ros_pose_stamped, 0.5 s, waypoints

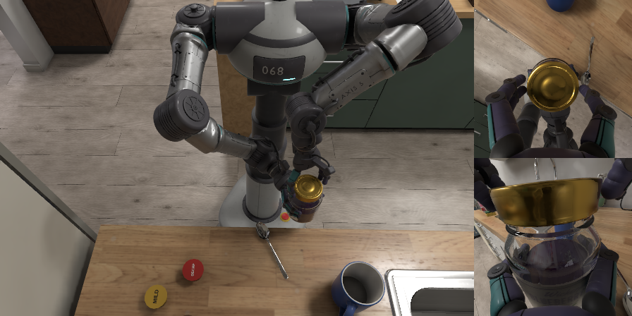R 359 68 997, 76 64 -5, 64 -77 0, 58, tips 0 -35 95, 8 34 96, -8 34 96. L 349 58 1055, 27 15 -95, 49 -87 0, 62, tips 0 37 96, 8 -36 96, -8 -36 96. Camera 676 -61 1629, -57 -4 -82, -3 100 -3
right_pose: {position: {x: 0.3595, y: 0.0677, z: 0.9972}, orientation: {x: -0.681, y: -0.249, z: -0.647, w: 0.236}}
right_gripper: {position: 0.0582}
right_thumb: {thumb_x: 0.0000, thumb_y: -0.0354, thumb_z: 0.0954}
right_index: {index_x: 0.0076, index_y: 0.0339, index_z: 0.0964}
right_middle: {middle_x: -0.0076, middle_y: 0.0343, middle_z: 0.0965}
left_pose: {position: {x: 0.3488, y: 0.0581, z: 1.0551}, orientation: {x: -0.955, y: -0.251, z: -0.152, w: 0.040}}
left_gripper: {position: 0.0620}
left_thumb: {thumb_x: 0.0000, thumb_y: 0.0371, thumb_z: 0.0961}
left_index: {index_x: 0.0076, index_y: -0.0362, index_z: 0.0964}
left_middle: {middle_x: -0.0076, middle_y: -0.0362, middle_z: 0.0964}

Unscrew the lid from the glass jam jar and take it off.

right_pose: {position: {x: 0.3593, y: 0.0677, z: 0.9978}, orientation: {x: -0.682, y: -0.249, z: -0.646, w: 0.235}}
right_gripper: {position: 0.0438}
right_thumb: {thumb_x: 0.0000, thumb_y: 0.0026, thumb_z: 0.0843}
right_index: {index_x: 0.0076, index_y: 0.0026, index_z: 0.0907}
right_middle: {middle_x: -0.0076, middle_y: 0.0029, middle_z: 0.0907}
left_pose: {position: {x: 0.3481, y: 0.0584, z: 1.0554}, orientation: {x: -0.955, y: -0.251, z: -0.152, w: 0.041}}
left_gripper: {position: 0.0386}
left_thumb: {thumb_x: 0.0000, thumb_y: -0.0005, thumb_z: 0.0868}
left_index: {index_x: 0.0076, index_y: -0.0031, index_z: 0.0904}
left_middle: {middle_x: -0.0076, middle_y: -0.0035, middle_z: 0.0904}
